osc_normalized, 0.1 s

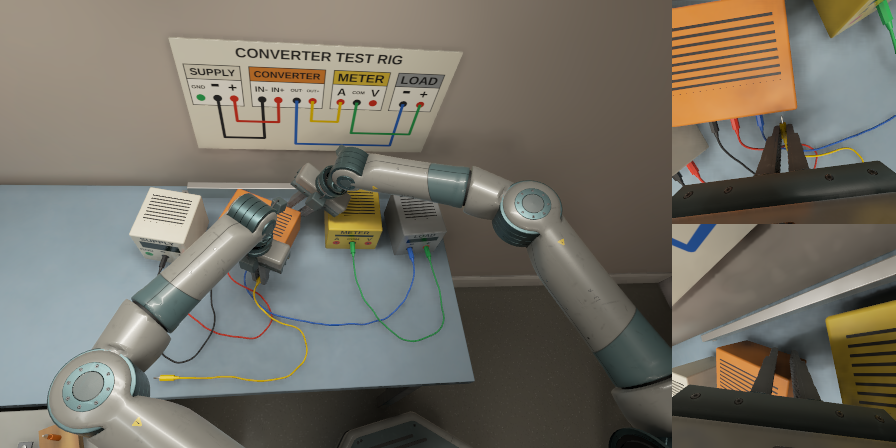R 770 199 50, 26 40 -88, -54 -69 -48, 23. L 616 308 42, 0 0 -100, -59 -80 0, 10. Base. Camera 228 331 931, 47 -22 -85, -27 -96 10

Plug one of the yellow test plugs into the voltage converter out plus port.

[0.000, 0.000, 0.000, 0.000, 0.000, 0.000, 0.64, 0.023, -0.018, -0.001, 0.000, 0.000, 0.000, 1.00, 0.000, 0.000, 0.000]
